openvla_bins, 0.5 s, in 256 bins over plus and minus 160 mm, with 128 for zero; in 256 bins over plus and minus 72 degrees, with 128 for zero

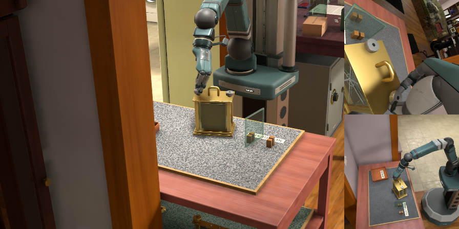R 88 -86 1865, -24 84 48, 7 51 -86, 9, tips 16 30 124, 16 64 125, 7 44 66. Base. Camera 897, -5 -90 -43

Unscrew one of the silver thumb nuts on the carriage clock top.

129 126 127 124 104 134 0 128 128 128 128 128 128 128 129 126 128 128 128
